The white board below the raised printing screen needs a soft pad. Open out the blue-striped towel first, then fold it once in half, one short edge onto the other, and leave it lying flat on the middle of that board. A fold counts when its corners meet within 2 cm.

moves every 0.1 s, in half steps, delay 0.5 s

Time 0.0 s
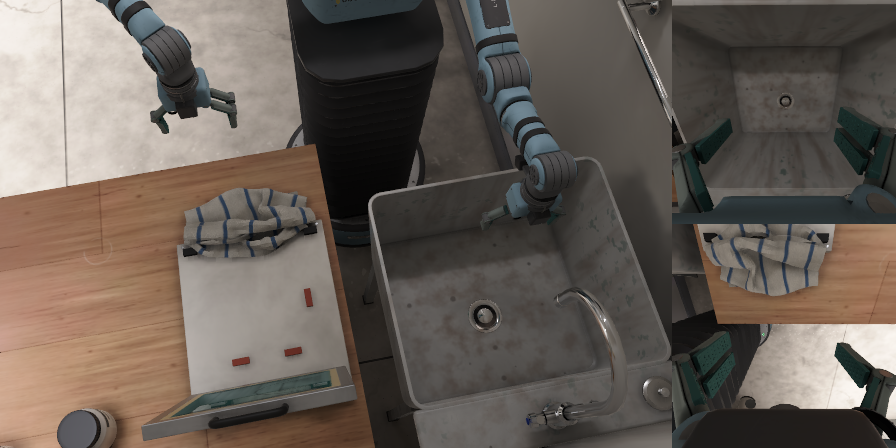C569 R428754398500600500402500481120e393689446 L587782359500600500598500519120e575741416

hold
R500496500 L500496500
R500484500e500484500 L500484500e500484500
R500468500e500468500 L500468500e500468500
R500452500e502452500 L500452500e500456500
R502448502e504448503 L500448502e500454500
R502454502e502454500 L500454502e500456500
R500456500e500456500 L500456500e500456500
R500460500e498460500 L500460500e500458500
R500464500e498464498 L500462500e500460500
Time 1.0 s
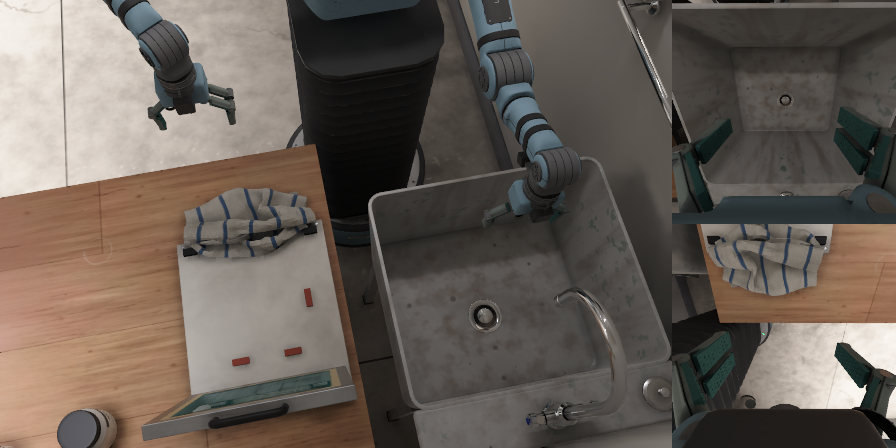C569 R428749398500600500402500481120e393685446 L587777359500600500598500519120e575738415

R500458500e500458500 L500458500e500458500
R500458500e500458500 L500458500e500458500
R500462500e498462500 L502462502e500462500
R500472500e495472495 L502472502e500466502
R500484500e495484495 L500486500e500478502
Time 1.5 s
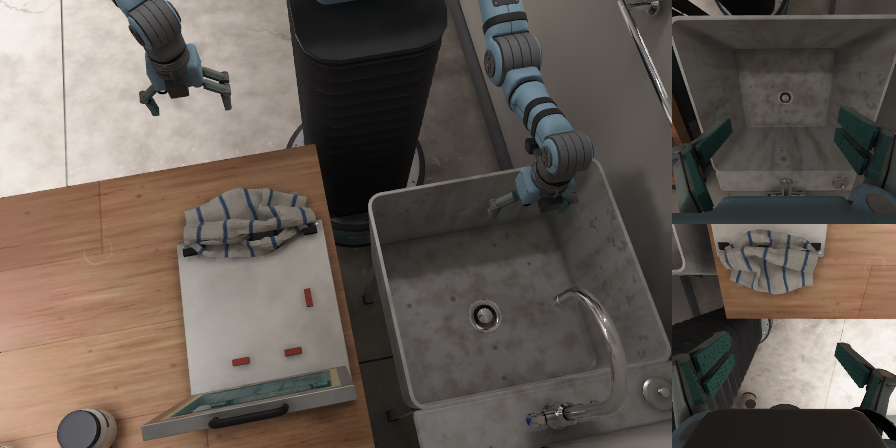C569 R428737398500600500402500481120e394673447 L586765359500600500598500519120e575726415

hold
hold
hold
hold
R502498502
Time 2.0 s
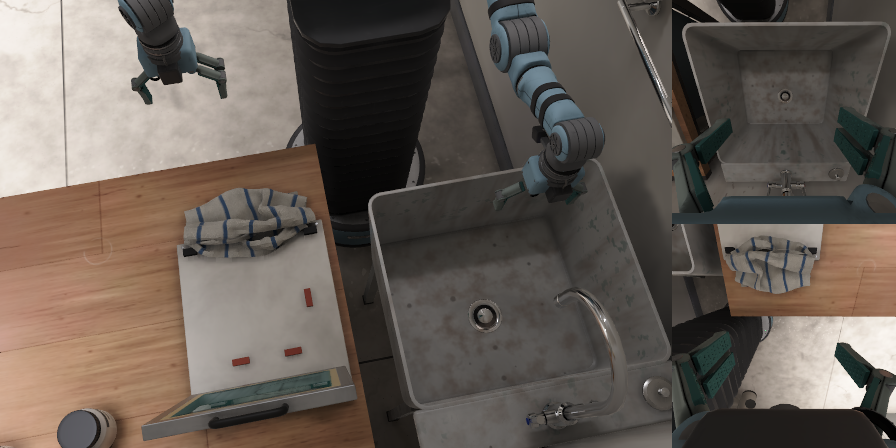C569 R428727398500600500402500481120e393663446 L587755359500600500598500519120e575716415

R506500503500500498500
R518506500501504490500
R542514502503508478500
R568520503505514464500
R594520503509524451500
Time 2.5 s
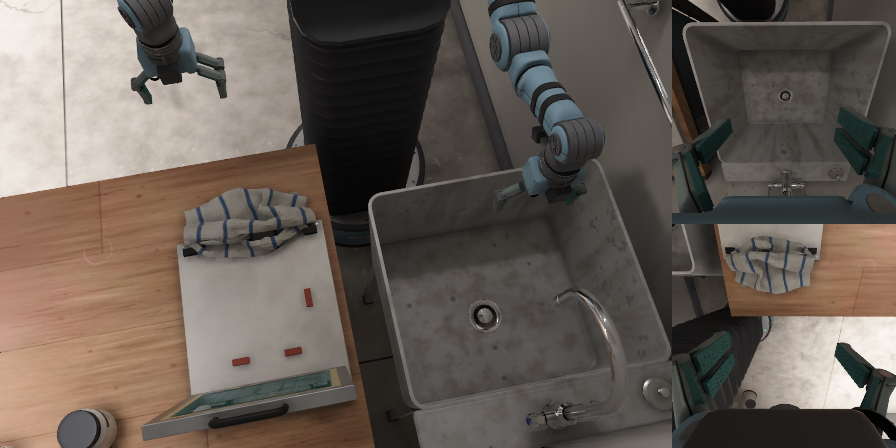C569 R428727398500600500402500481120e393662446 L587755359500600500598500519120e575714416

R617512502515534437500
R635496498520544424500
R641476489528556413500
R635454474541570405500
R616438451558582397500e484590498
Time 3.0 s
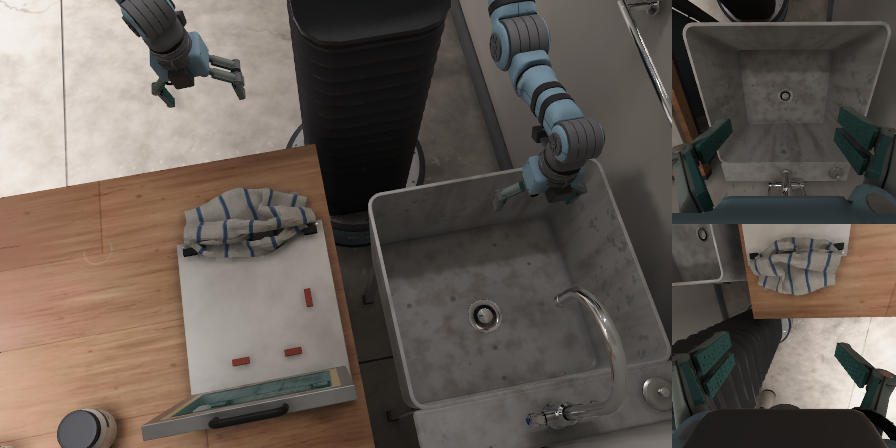C569 R440731399519598502403520489120e392664445 L587755359500600500598500519120e575714416

R578436428570590399500e490588501
R531456407581594408500e490592511
R492490398592596414500e493596523
R453540399601596425500e498598532
R420596406612602430500e504604543
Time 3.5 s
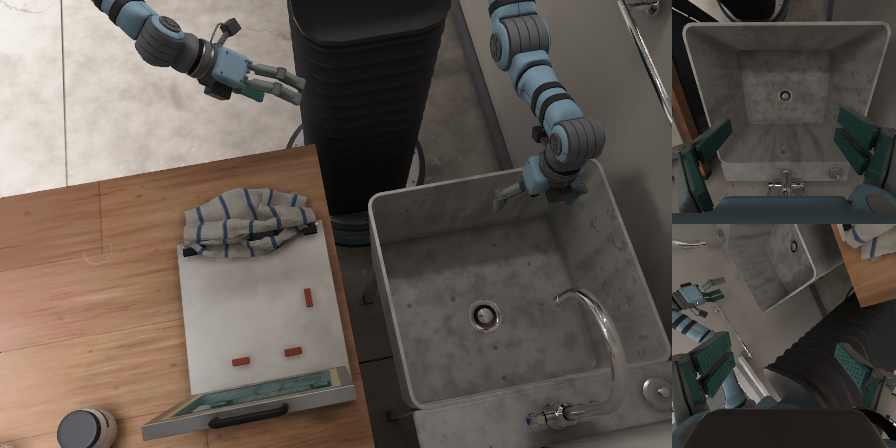C569 R474726396581559498449572546120e389679442 L587755359500600500598500519120e575714416

R401636428615604441500e514608548
R399650456605598452500
R410648480594592460500
R420622491577588468500
R431606503569586469500
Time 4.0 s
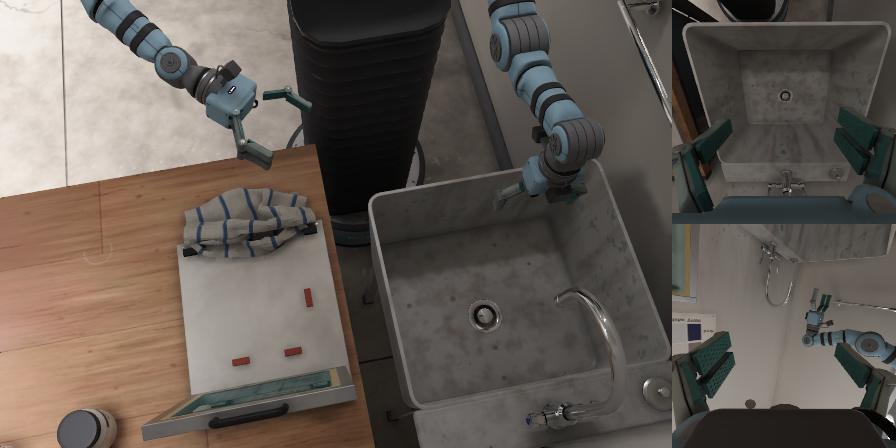C569 R475725372582514445555505583120e387701445 L587755359500600500598500519120e575715416

R449594515563582470500
R470586530559578470500
R490578541556572471500
R507564549552564473500
R521552553548558474500
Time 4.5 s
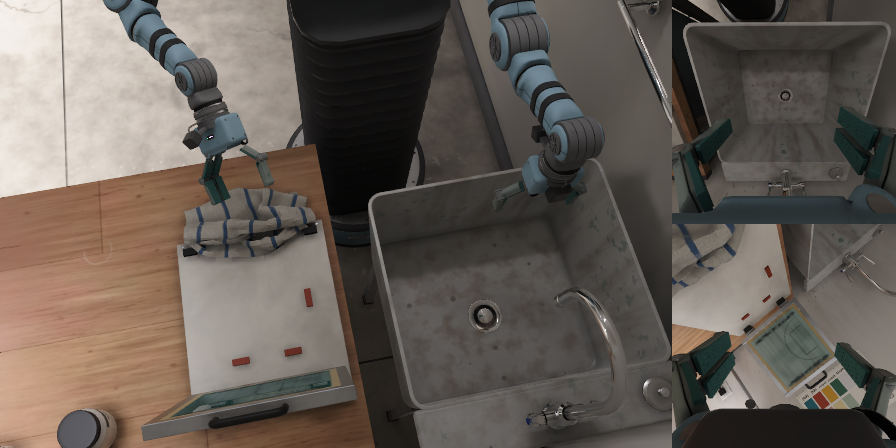C569 R451761363532551420577436490120e395730456 L586755359500600500598500519120e575715416

R531542555546554476500
R535530551541546479500
R536522545535538483500
R531514537530530488500
R525508528523522491500
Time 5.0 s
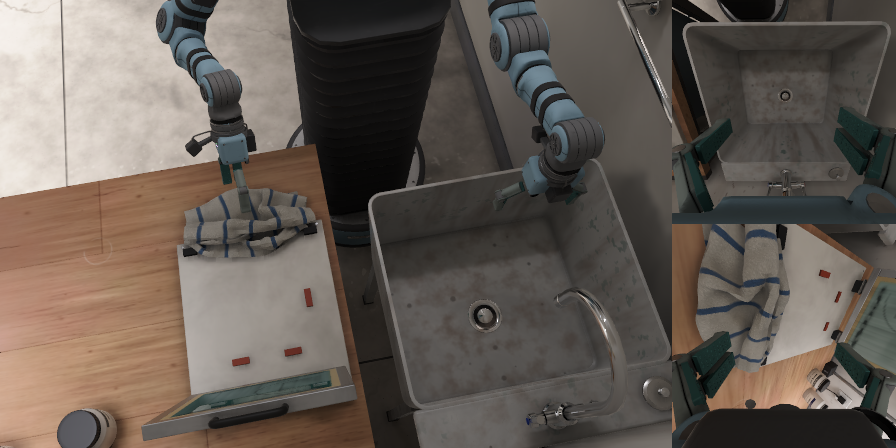C569 R446781372505583444528445421120e414751455 L586755359500600500598500519120e575715416

R518502519515514494500
R509500507
hold
hold
R500504500502500500460
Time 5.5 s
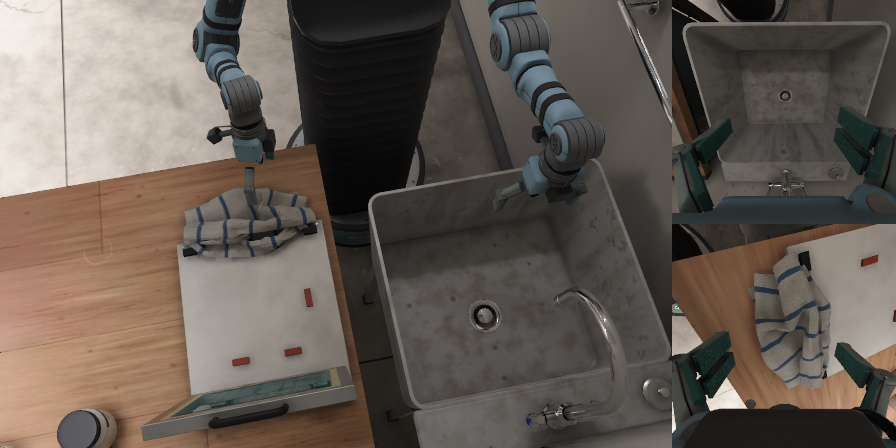C569 R455788384503596472489472405120e431760451 L587755359500600500598500519120e575714416

R500528498512502504460
R500550498519502509460
R502538498515500506460
R502512500506500503460
R500500502500500502476
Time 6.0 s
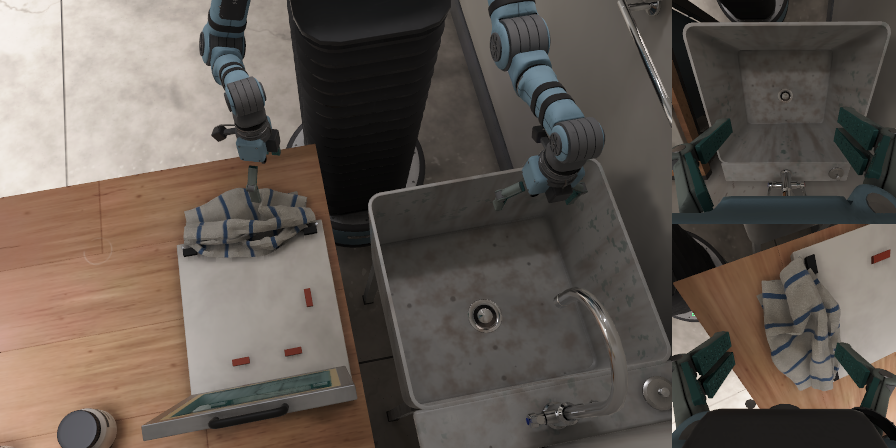C569 R456788386504597476484477404120e434761449 L587755359500600500598500519120e575714416

hold
R500500502500500500500
hold
hold
R500528498514500500500 L483508510510488517495
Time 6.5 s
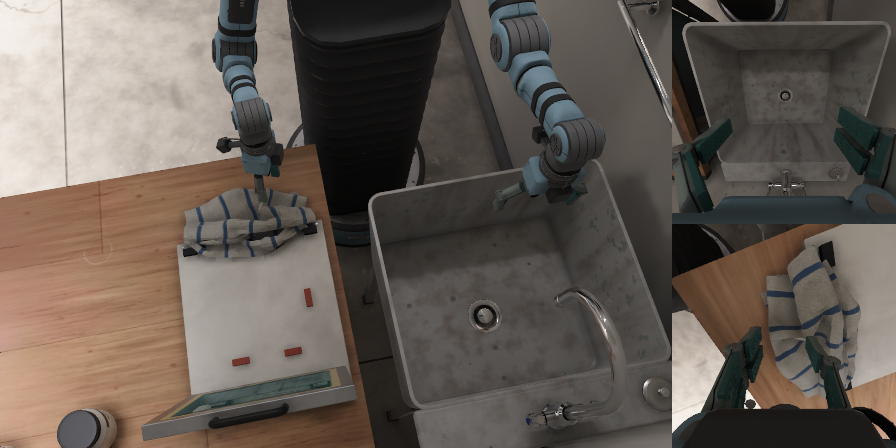C569 R457796385500599486484486402048e441762447 L587755359500600500598500519120e575715416

R500554500526500500500 L463514519517478535490
R502560500522500499500 L457518522518472543500
R502550500 L458518525518472545493
R502542500 L458516527516472545500
R500538502498500500485 L456516526516472545495
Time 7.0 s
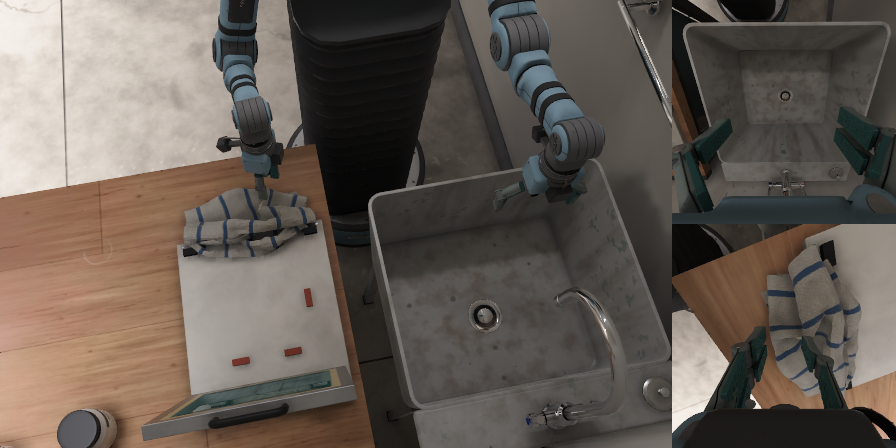C569 R456796386500599487485487402046e441762447 L586755359499600500598501520120e575714416

R498524502 L456518526519474541500
R498506502500500500474 L458518525519476537495
R498502500500500500500 L456518524520478533500
R500502500500500500490 L454518524522480529495
R500502500500500500492 L456518524523482525500
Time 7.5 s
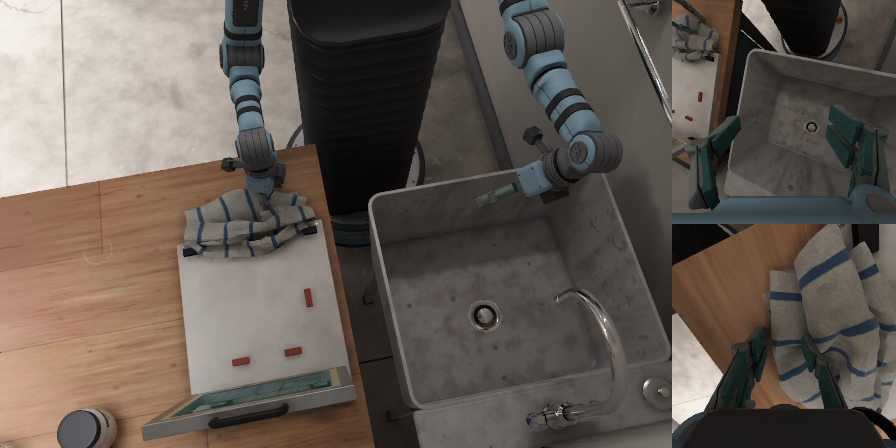C569 R457811385500600500484500401045e445762443 L575760365460591510583531546102e581713416

R500504502500500500494 L456518524523484523494
L454516524521482521500
R502498500 L455516522522482519495
R503476496497500495500 L455518522522480519500
R503452494491500489500 L457518522520480519495
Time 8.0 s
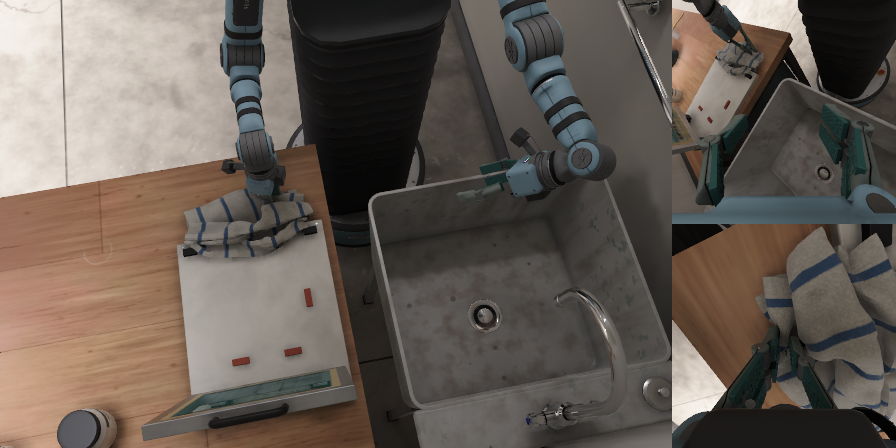C569 R456813385500600500485500401010e445762444 L563765371432572514560543568090e584720420

R503440494492500487500 L454518524520478519500
R505438497492500487500 L454516524519478521495
R509436495492500485500 L456516524519480521500
R511430495490500483500 L457518522519480521495
R513428496490500483500 L457516520519478521500
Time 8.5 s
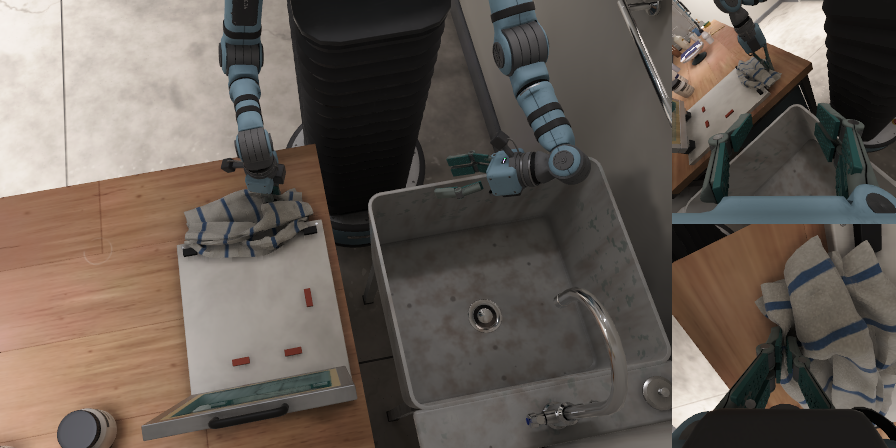C569 R457809385502600498484499401004e444762444 L551770377418556513539537584077e581732425

R516426498490498483500 L457516522519478523495
R518424498490498483500 L457516522519478523500
R519422496488500482500 L457518522519478523495
R519424496488500482500 L459516521517478523500
R521422497491500481500 L459516521517478523495
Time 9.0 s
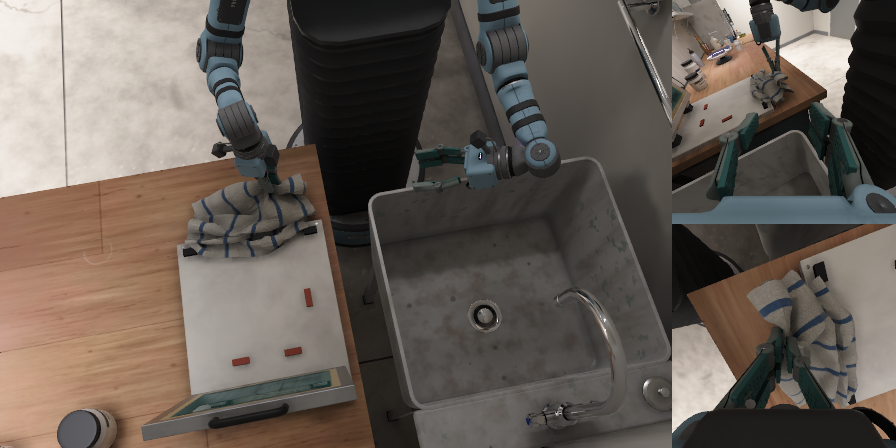C569 R459791384515598489484491402004e434759443 L539775382408539505516525595065e577746436

R521422497491498481500 L459516523519478523500
R518426498490498483500 L461516521519478523500
R510454499493500489500 L476510513510486514500
hold
R502498498
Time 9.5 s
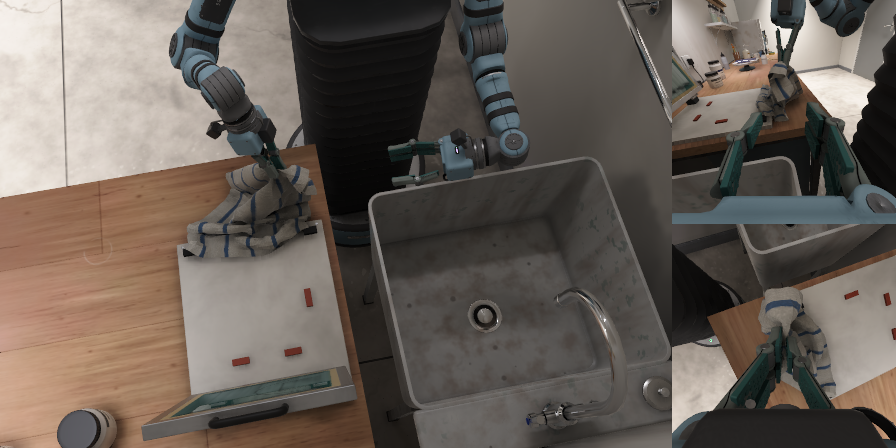C569 R463771383529593479482484403004e422752439 L527779388402519490492509599053e571757450

R502500498500498498500
hold
hold
hold
hold
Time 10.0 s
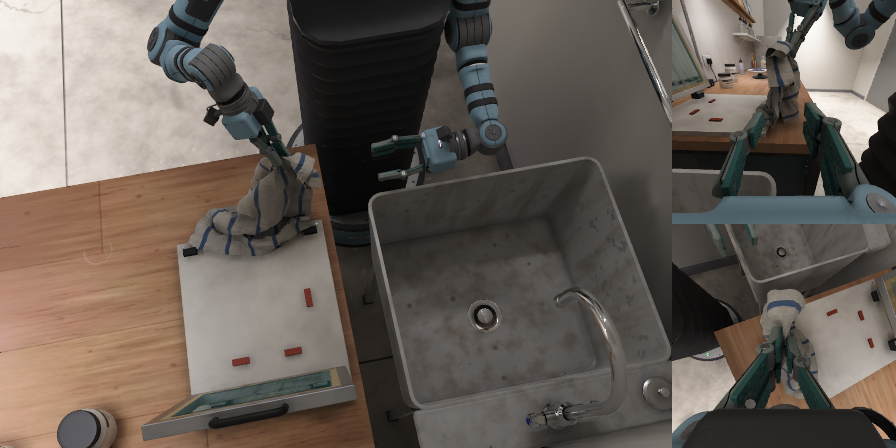C569 R466759383538589474480480404004e414745435 L520782391403509479479497598050e565762460

hold
hold
hold
hold
hold
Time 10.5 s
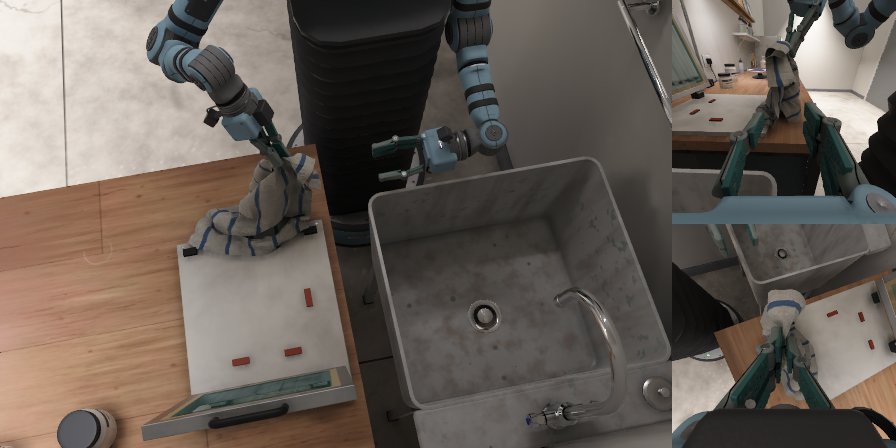C569 R466759383539588474481480404004e414744436 L520782391403509479479498598050e565762460

hold
hold
hold
hold
hold
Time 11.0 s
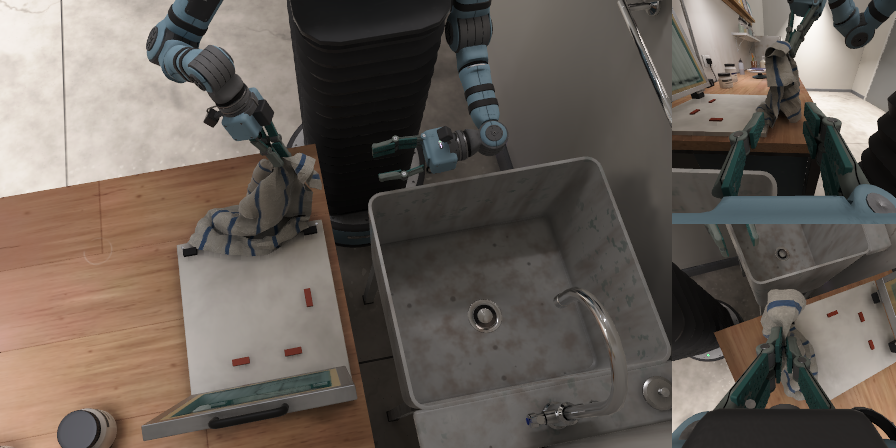C569 R466759383539588474481480404004e414744436 L520782391403509479479498598050e565762460

hold
hold
hold
R503500494494488503500
R503500490489474507500
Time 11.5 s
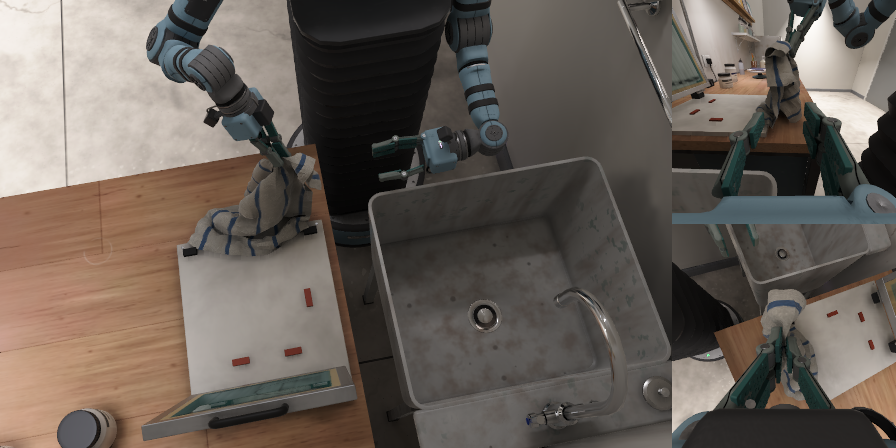C569 R466759383539588474481480404004e414744436 L520782391403509479479498598050e565762460

R506500489487468506500
R506500487485468506500
R506502487485468506500
R504502488485468506500
R504500488487468508500
R504500488485468508500
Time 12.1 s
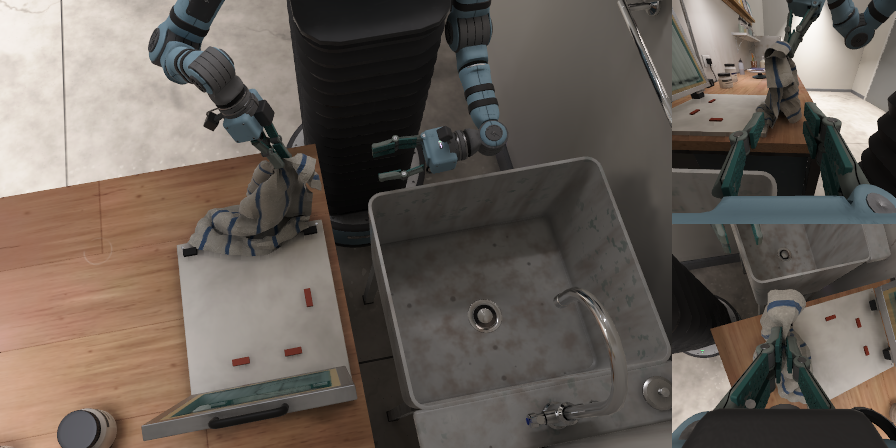C569 R467759382540588474490476403004e415745435 L520782391403509479479498598050e565762460

R506500489485468506500
R506500489485468506500
R504500488487468506500
R504500486487468506500
R506500487485470506500
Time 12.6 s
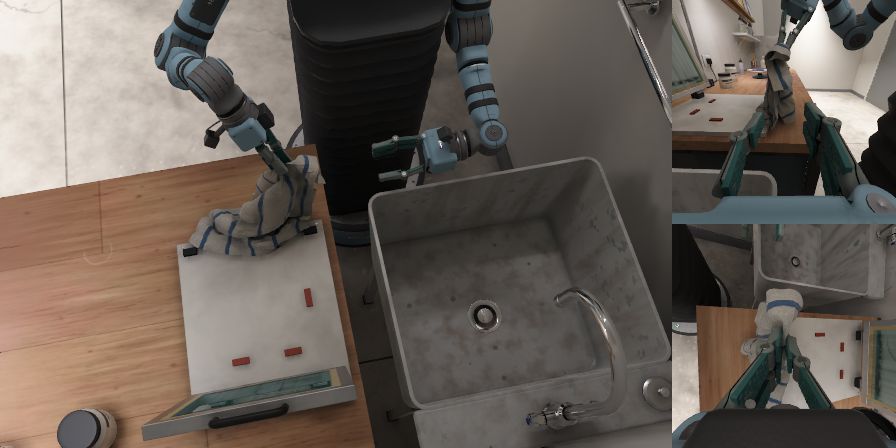C569 R468760378542587475521464409004e418746433 L520782391403509479479498598050e565762460

R506500489485470508500
R506500489485468508500
R506502489485468506500
R504500488487468506500
R503500490487470506500
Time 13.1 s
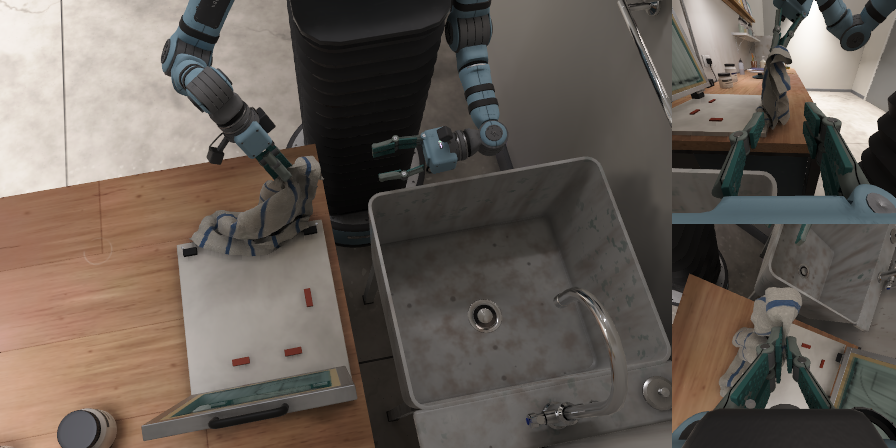C569 R469760375545587478549456425004e421747430 L520782391403509479479498598050e565762460

R503500494491482505500
hold
hold
hold
R500500500
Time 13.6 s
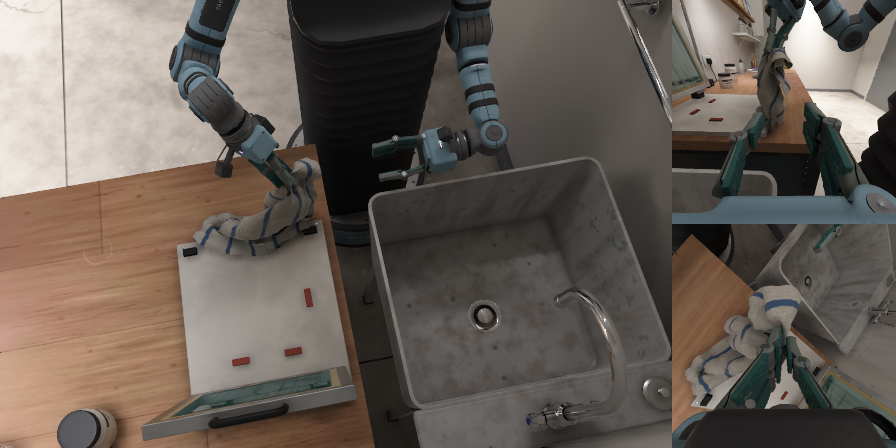C569 R471760372546587480571451449004e425747427 L520782391403509479479498598050e565762460

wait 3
R512500504498500498500 L488498496512504502496
R525500505499500496500 L476496495524508503492
R529500506499500496500 L473496494528510504500
R528498504499500496500 L475496493528510504488
R529500506499500496500 L475496493530512504500
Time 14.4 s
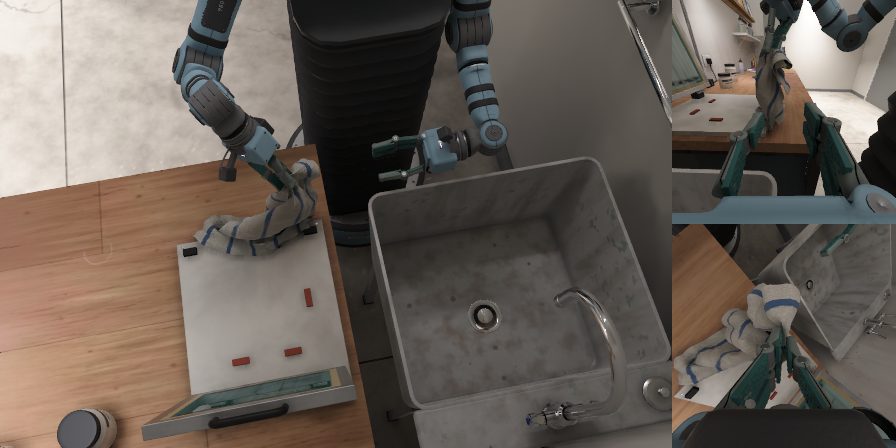C569 R471760371545587480575451457004e427747426 L520782391403509479479498598050e565762460

R529500506499500496500 L475496493528512504485
R531500506497498495500 L473496492528510502500
R527500506499498496500 L476496495526508502500
R518500504499500496500 L486496496516506500500
L496498499
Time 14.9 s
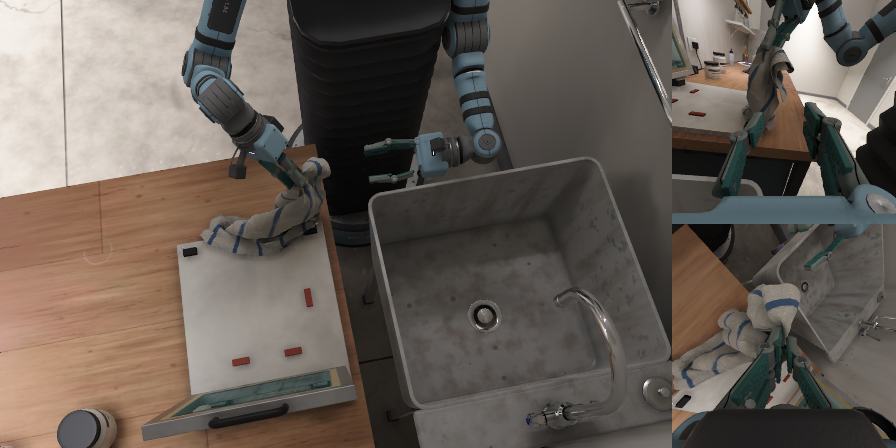C569 R477760372548585479574448457004e431750427 L515781389401509487486478597050e563759454

L498500500500500500500
R500498502
hold
hold
hold
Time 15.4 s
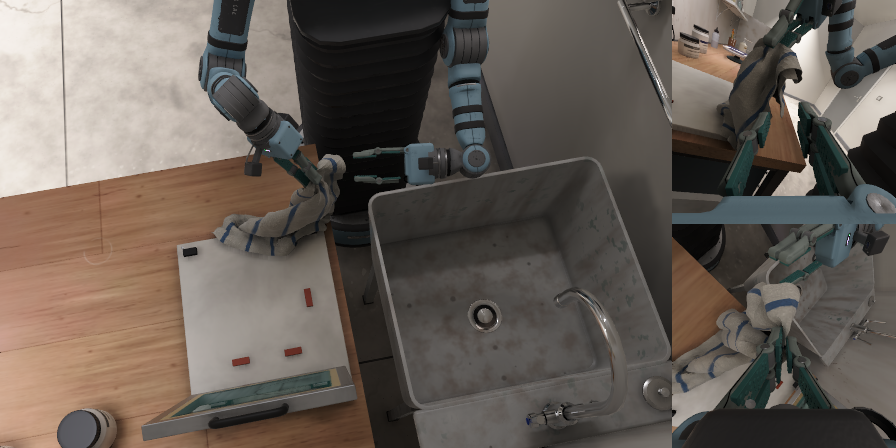C569 R484761373551583477572444459004e438753428 L509780388400507498495456590035e561754444

hold
hold
hold
hold
hold
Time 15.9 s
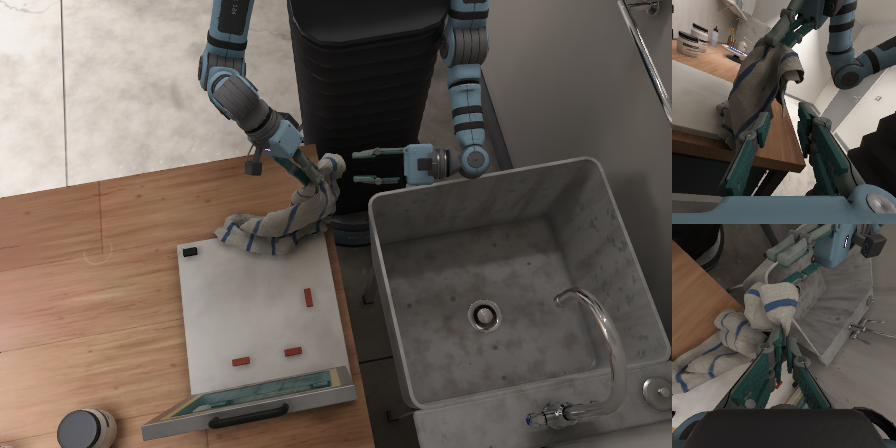C569 R484760374551583477572444459004e437753428 L509780388400507498495456590035e561754444

L502500500458502500492
L502500500413506500500
L500500500393508500500
L500498500397506498500
L500500502395506500500
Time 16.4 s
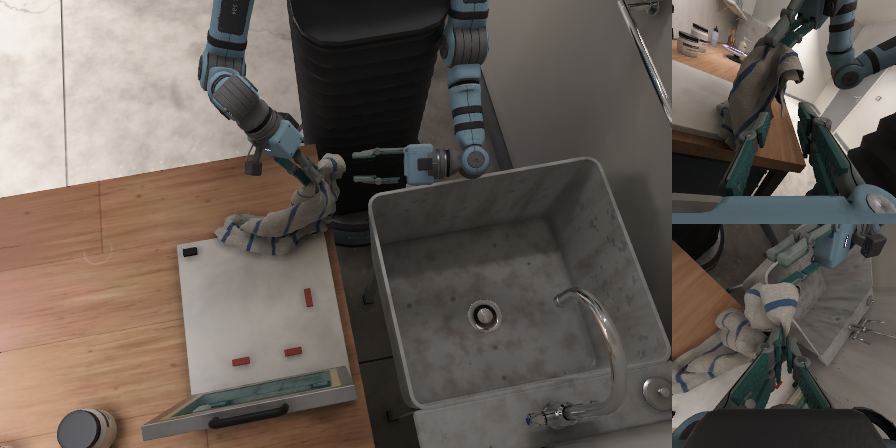C569 R484760374551583477572444459004e437753428 L509780388400507498495456590035e561754444

L500500502395508500500
L500500500393508500500
R500500500 L500500500393506500500
L500500500395506498500
L500498500395508498500
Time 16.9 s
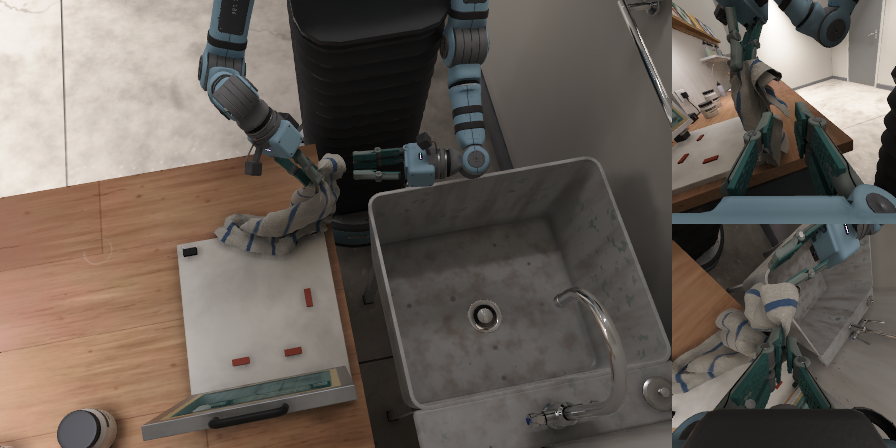C569 R484760373551583477572444459004e437753428 L509780388400507498500534594027e561754445

L500498500397508500500
L500500500395508500500
L500500500395506498500
L500500500393506500500
L500500502395508500500
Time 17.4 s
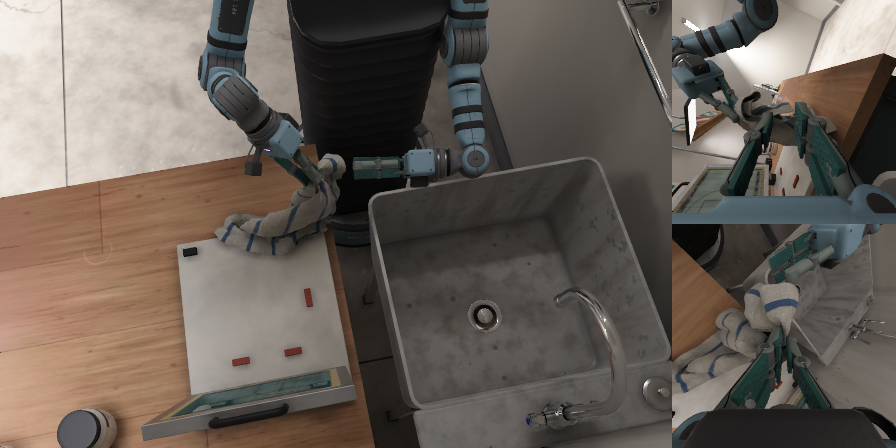C569 R484760373551583477572444459004e437753428 L509780388400507498506597524027e561754445

L502500500401506499500
L502500500437504500500
L500500500480502499500
hold
hold
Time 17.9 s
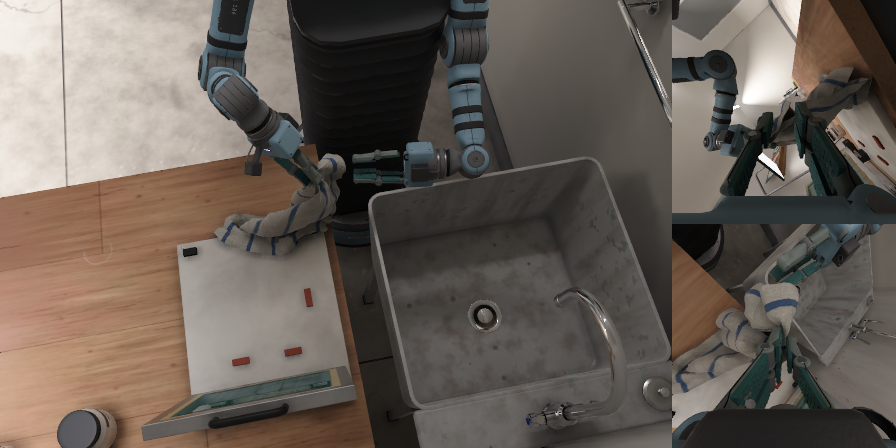C569 R484760373551583477572444459004e437753428 L509780388400506498506574433027e561754445

hold
L490502503500500500497
L479504503500500502495
L475504503500502502500
L475502503
L475502503
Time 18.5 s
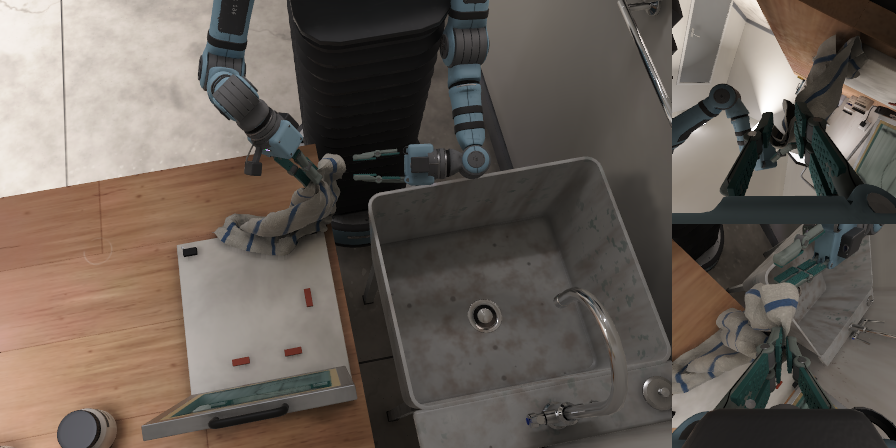C569 R484760373551583477572444459004e437753428 L509780388400507498505544410027e561754444

L476502501500502500500
L478502501
L478502501
L476502499500500502500
L476502499502502502487
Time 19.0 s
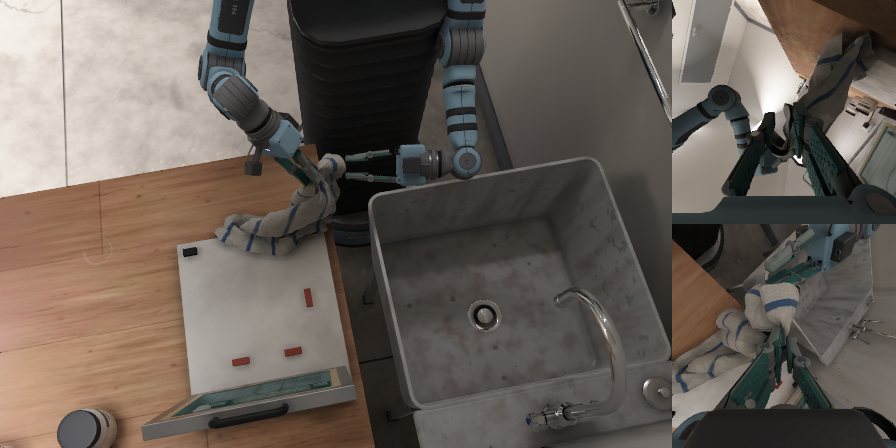C569 R484760373551583477572444459004e437753428 L504781388400506499503544410022e558753444

L486502498
L494502497500500500481
L498500498
L498500498
hold
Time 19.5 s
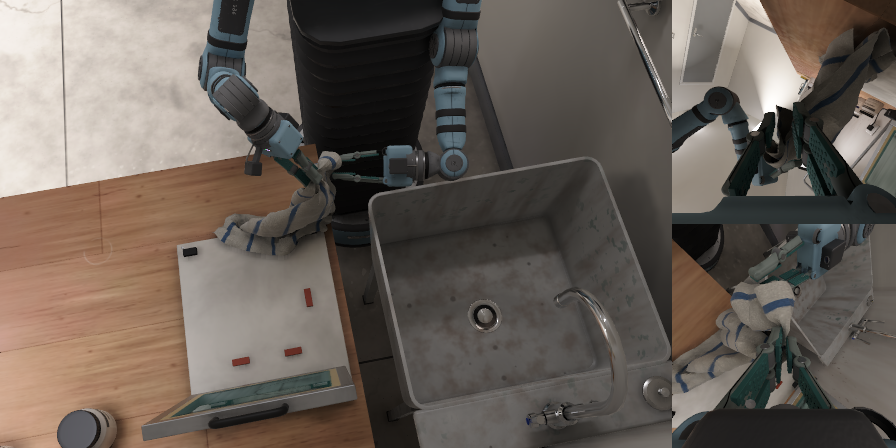C569 R484760373551583477572444459004e437753428 L497782388400505500502544410022e555752442

hold
hold
R500500500500502500516 L500500500
R500498500502502500536
R500496502502502502500
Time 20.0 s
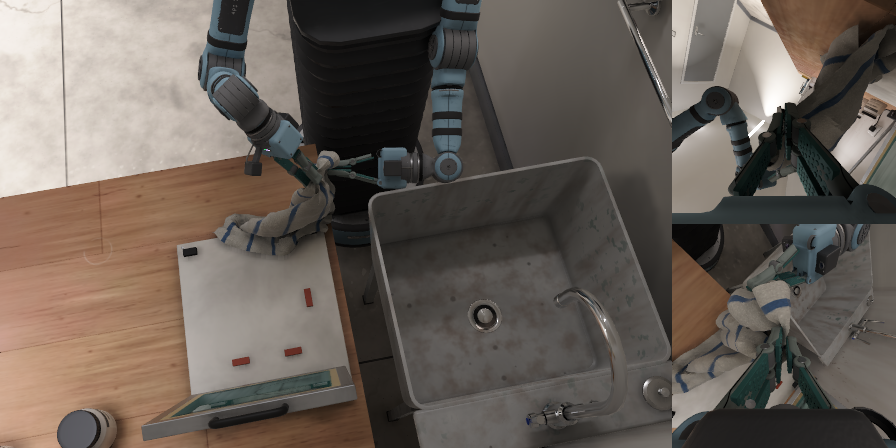C569 R484760373551583477572444459004e437753428 L495782387400504501501544410001e554750440

R495490503500504502500 L502500500502502500500
R483472510500504500500 L504500501510502499500
R470454514500502500500 L506500501523500497500
R460452509494500499500 L506498501529498498500
R460460499490496501500 L506496503531498498500
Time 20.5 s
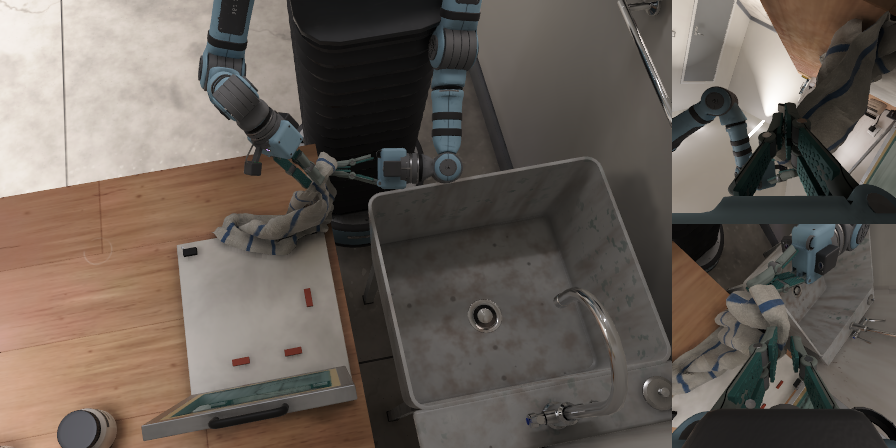C569 R483760373551583477572445457025e437753428 L495782387400504501501544410001e554750439

R459476490482488500500 L504496503533498498500
R458486482474482500500 L506496503536498499500
R455490476472482500500 L506496501538498499500
R455492476470482500500 L504494501538496499500
R457492478469482502500 L505486497540496499500
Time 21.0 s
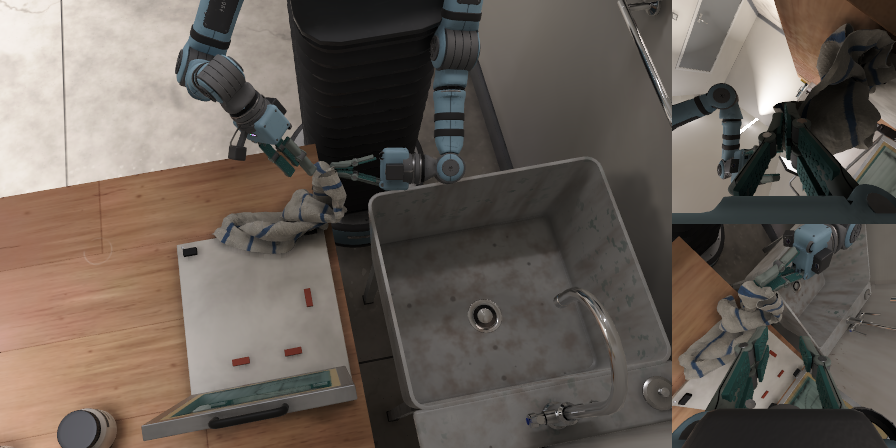C569 R477751375550583474571444458040e428748426 L496782387400505501502558419001e555750439

R457492478469482502500 L507474493544496500500
R459492476469484502500 L508460483546496500500
R461492477469484502500 L507448475548494501500
R469494478469488506500 L508436471550492501500
R475496476469492508500 L509428467552490501500
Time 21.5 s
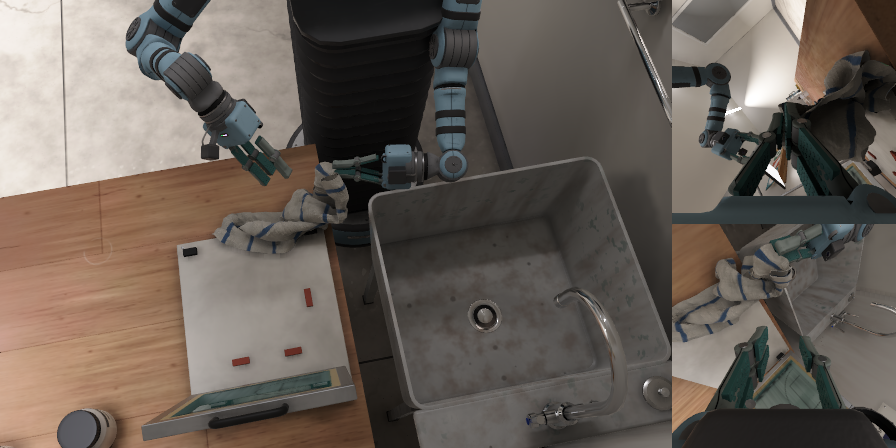C569 R465748370554575463576437484040e407736433 L498781387400506501505583444001e555752441

R485498480467492508500 L509424467554490501500
R488498482466494510500 L508422469552490503500
R491500481466494512500 L506422471552490505500
R493500481466494512500 L504420470551490509500
R492500483466496510500 L502416470551488511500
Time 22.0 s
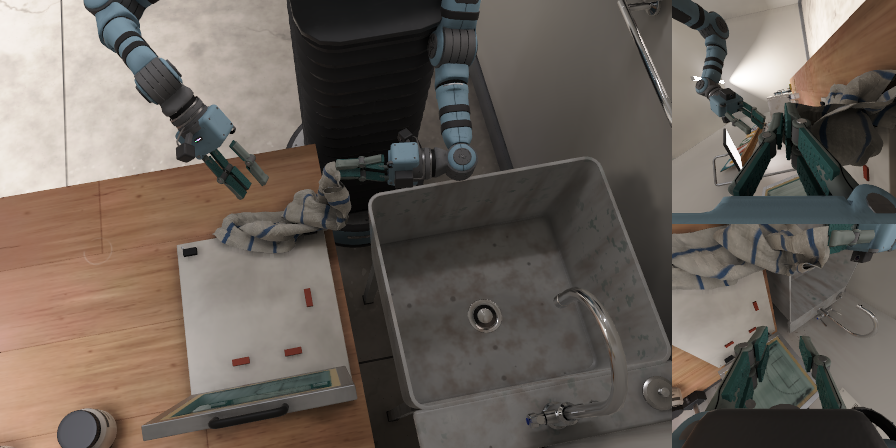C569 R456746364558565452578439512040e393720442 L500767381400507498507599486001e554752442

R492498483468496510500 L502410468551488513500
R492498483468498512500 L500406470550488517500
R492500483468498514500 L500406470548488519500
R492500485470498514500 L500408470546490520500
R492500483470500514500 L500406470545490522500
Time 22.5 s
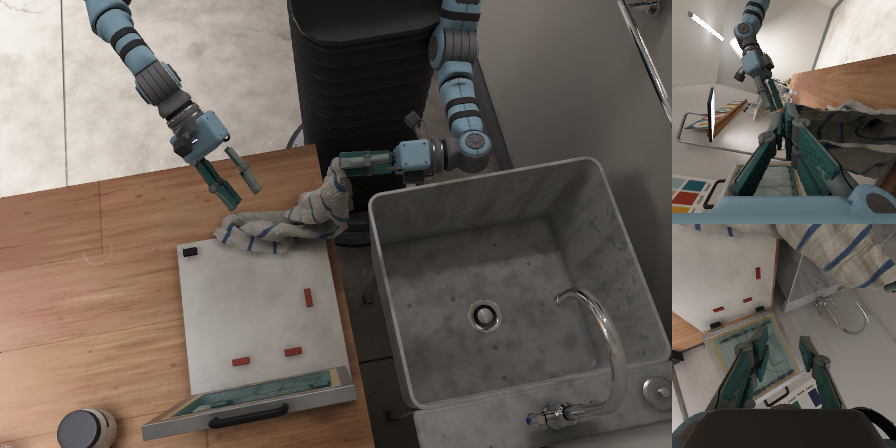C569 R453746358557553437582453534040e389713446 L502747373401506492503594534001e554749438

R492500483470500516500 L500412472543492522500
R492500483470502516500 L500416474539492522500
R492500483471502518500 L502420474539492522500
R494498485474502517500 L501426476537494521500
R497498490485502510500 L501426476537496523500
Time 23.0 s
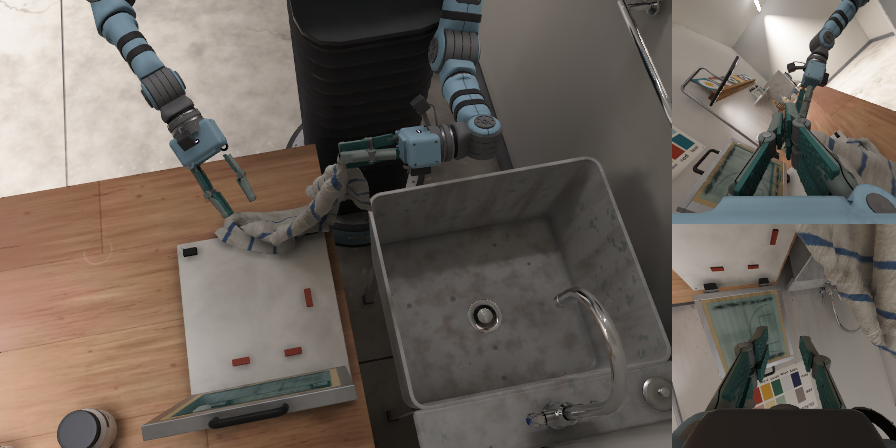C569 R451745354553539425585475547040e390717449 L502722365402497483485569571001e553744432

R499500496495502503500 L501428476537496523500
L501432478533496523500
R500500502500500500500 L501440480527496522500
L500448484522496519500
R502500500 L502454488516496514500
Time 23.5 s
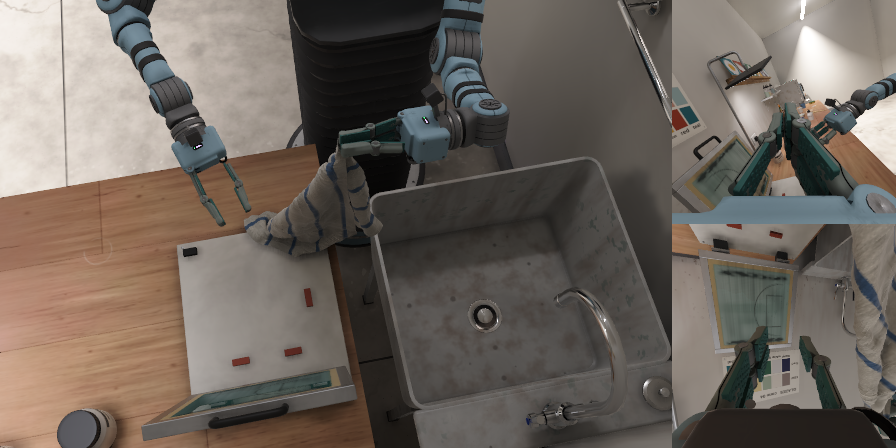C569 R449745349548525416587501550040e394727451 L502700358404486474471535589001e552737426

L501464490509496511500
L503474492505496509500
L502488498
hold
L500500500
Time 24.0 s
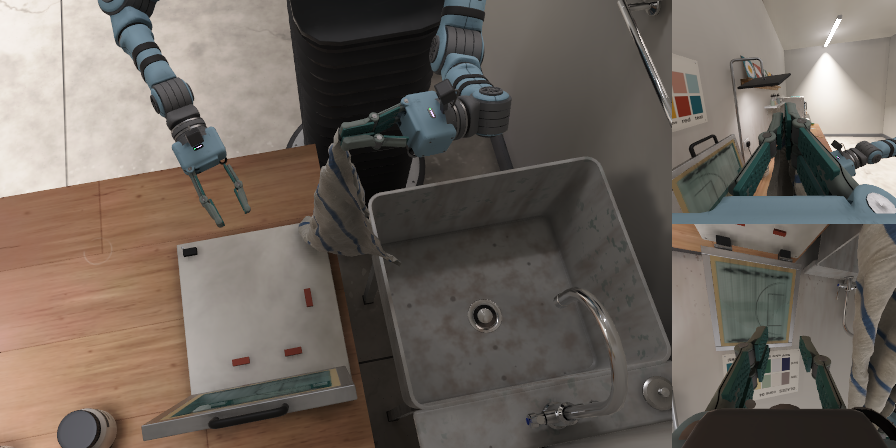C569 R449745349547525416587502549040e394728452 L502684352409477467465504594001e551730422

hold
hold
hold
hold
hold
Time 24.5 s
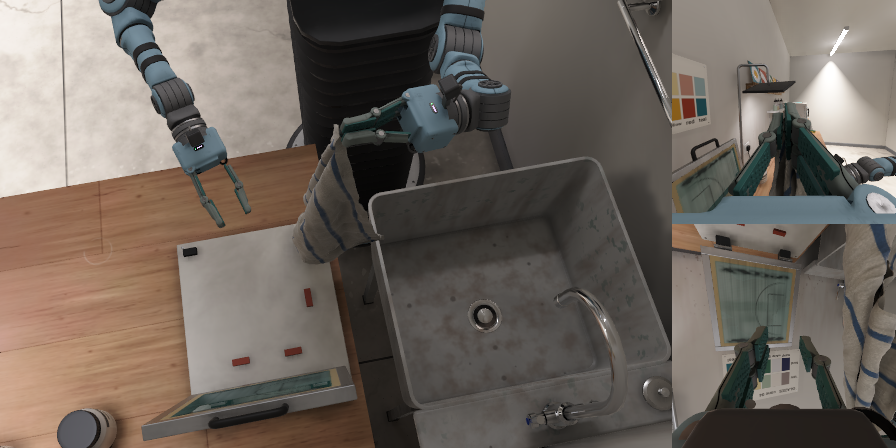C569 R449745349547525416587502549040e395728452 L502679351410473464463499593001e550729421

hold
hold
hold
hold
hold
